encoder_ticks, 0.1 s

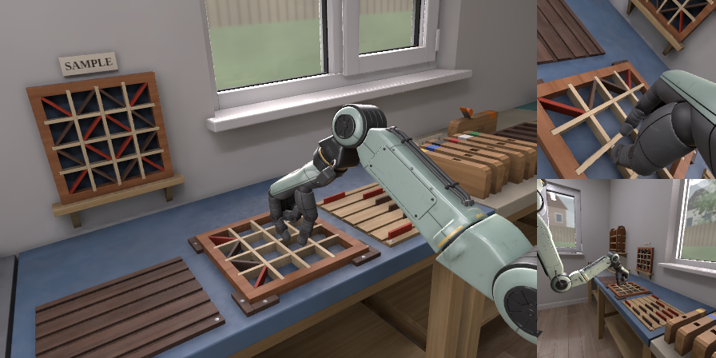R joints 37 10 111 15 -86 -19, 546 -259 58, 3 1 -100, 97 -24 2, 6, tips 20 38 149, 21 73 150, 8 52 89, -13 48 79. Torso joints 622. Base. Camera 318 378 449, 36 -86 -37, -93 -36 -9
2466,2162,3316,2216,1071,1835,6,20,38,149,21,73,150,8,52,89,-13,48,79,622,0,0,2048

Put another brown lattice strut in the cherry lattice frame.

2530,2170,3308,2222,1075,1825,6,20,38,149,21,74,150,8,52,90,-13,49,79,622,0,0,2048
